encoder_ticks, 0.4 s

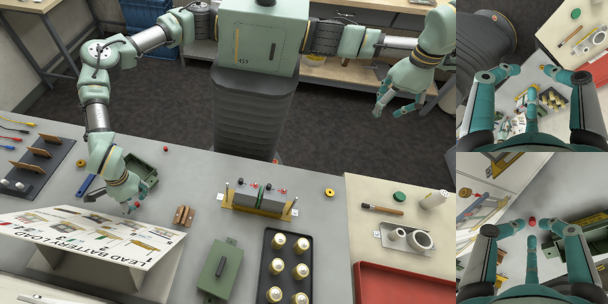R joints 96 34 -116 67 -100 84 -9, 606 -288 43, 0 0 -100, -97 -26 0, 28, tips 0 -22 147, 19 11 147, -19 11 146. L joints 120 79 -80 126 -131 161 59, 286 389 299, 0 0 -100, 26 96 0, 46, tips 0 31 146, 26 -15 146, -27 -16 146. Torso joints 367. Base. Camera 859 58 776, -56 -11 -82, -22 98 2
3145,2433,724,2816,910,3009,1942,28,0,-22,147,19,11,147,-19,11,146,3418,2948,1138,3480,563,3876,2714,46,0,31,146,26,-15,146,-27,-16,146,367,0,0,2048

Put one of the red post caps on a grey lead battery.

3119,2429,728,2807,906,2986,1951,27,0,-22,147,19,11,147,-19,11,147,3418,2948,1138,3481,563,3876,2714,46,0,31,146,26,-15,146,-27,-16,146,367,0,0,2048
